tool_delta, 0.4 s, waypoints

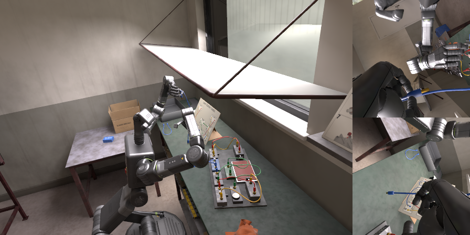R 0 738 1328, 33 93 18, -49 1 87, 19, tips 17 23 106, 17 71 108, 6 44 74, -10 40 66, -21 40 59. L -25 524 1479, 81 27 -53, 54 0 84, 0, tips 18 -35 106, 19 -56 108, 7 -45 63, -10 -43 56, -22 -42 50. Base. Camera 1025, -6 42 90, 99 13 0

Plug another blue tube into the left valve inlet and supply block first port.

R566524547473461467500t500501500i500499500m500500500r500500500l500500500 L500500500500500500499t502480487i504520487m500500500r500500501l500500500 B500500500
